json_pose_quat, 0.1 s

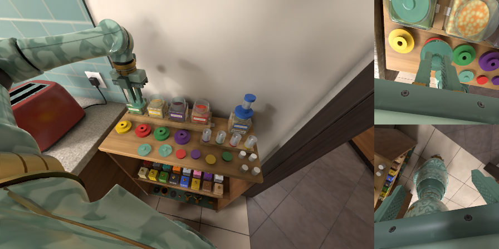R 299 -340 323, 0 -1 -100, -49 -87 1, 110. L 421 406 153, -1 0 -100, 28 -96 0, 17. Base. Head 27 48. Camera 147 36 464, 59 31 -74, 46 -89 0
{"right": {"position": [0.299, -0.340, 0.323], "rotation": [0.006, 0.968, -0.251, 0.003], "gripper": 0.110}, "left": {"position": [0.421, 0.406, 0.153], "rotation": [0.002, -0.990, -0.140, 0.005], "gripper": 0.017}, "base": [0.000, 0.000, 0.000], "head": [0.477, 0.838]}

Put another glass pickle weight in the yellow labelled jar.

{"right": {"position": [0.299, -0.340, 0.324], "rotation": [0.005, 0.968, -0.251, 0.002]}, "left": {"position": [0.465, 0.390, 0.162], "rotation": [0.001, -0.990, -0.140, 0.000], "gripper": 0.013}, "head": [0.476, 0.838]}
